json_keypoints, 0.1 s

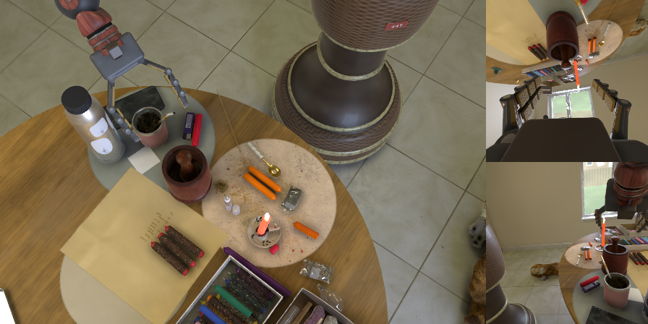R 471 -643 244, 67 38 -63, -45 89 6, 110. Camera 960 -534 1120, -38 5 -92, 17 99 -2
{"arm": {"points": [389.5, -688.6, 320.4, 499.7, -700.9, 240.8, 441.3, -585.0, 248.2]}}

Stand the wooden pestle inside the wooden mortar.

{"done": true}
